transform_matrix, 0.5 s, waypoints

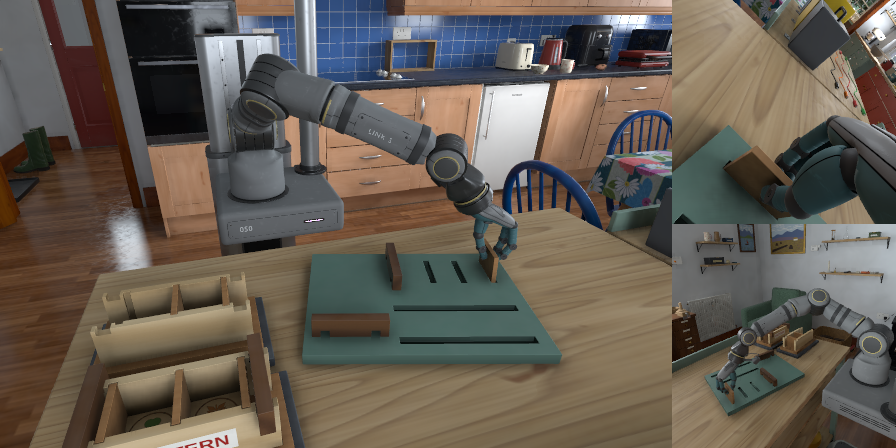R 465 381 56, 0 0 -100, 27 96 0, 6, tips 13 28 104, 17 46 105, 3 47 105. Base. Camera 1011 -69 444, -86 24 -45, 27 96 0
matrix: -0.962 0.273 -0.003 0.465 0.273 0.962 -0.001 0.381 0.003 -0.002 -1.000 0.056; gripper: 0.006; thumb: 0.013 0.028 0.104; index: 0.017 0.046 0.105; middle: 0.003 0.047 0.105
base: 0.000 0.000 0.000

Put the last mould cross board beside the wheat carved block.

matrix: -0.940 0.341 -0.002 0.467 0.341 0.940 -0.003 0.346 0.001 -0.003 -1.000 0.106; gripper: 0.000; thumb: 0.014 0.042 0.100; index: 0.017 0.037 0.102; middle: 0.003 0.042 0.104
